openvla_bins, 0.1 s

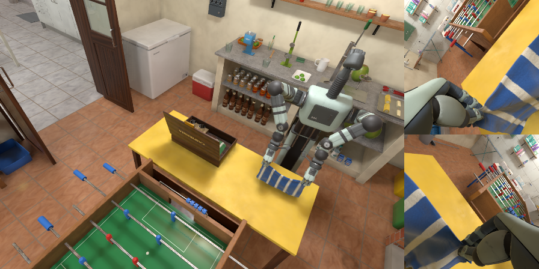R 409 195 1409, -8 69 72, -51 59 -63, 0, tips 13 31 105, 16 42 105, 4 42 106, -11 39 103. L 608 289 1338, -7 70 71, 52 -58 62, 0, tips 12 -35 105, 17 -44 106, 2 -44 105, -11 -38 102. Base. Camera 1281, 8 -70 -71

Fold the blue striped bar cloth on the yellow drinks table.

126 128 123 128 128 128 0 128 128 128 128 128 128 128 128 128 128 128 128 126 128 123 128 128 128 0 128 128 128 128 128 128 128 128 128 128 128 128 128 128 128
